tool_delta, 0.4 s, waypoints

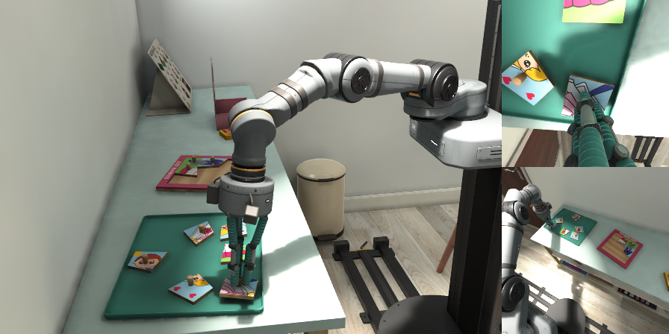R -49 574 838, -12 98 -14, 64 19 74, 11. Base. Camera 614, -2 38 92, 100 5 0

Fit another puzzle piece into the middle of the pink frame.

R532519459501500498489 B500500500
